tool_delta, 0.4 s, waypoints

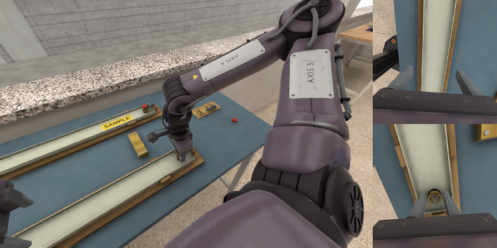R -24 490 325, 0 100 -1, -48 0 88, 36. L -379 411 85, 0 100 0, -56 0 83, 92. Base. Camera 525, 0 70 71, 100 0 0

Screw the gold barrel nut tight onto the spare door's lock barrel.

R500500500500499397500 L500500501 B500500500
